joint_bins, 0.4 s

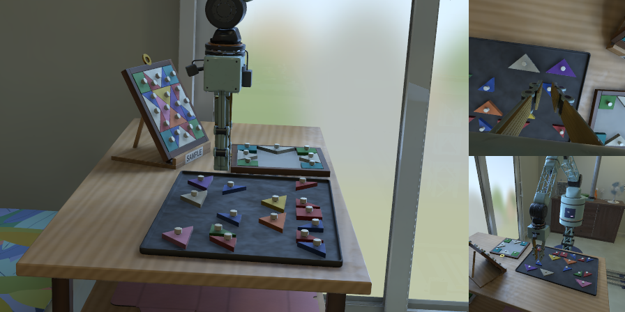R joints 4 64 77 -1 40 -1, 957 -62 845, -1 -1 -100, -4 -100 1, 25. Torso joints 242. Camera 863 1669 1293, 4 -97 -25, -100 -5 4

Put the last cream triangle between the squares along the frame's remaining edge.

116 139 101 128 144 140 36 128
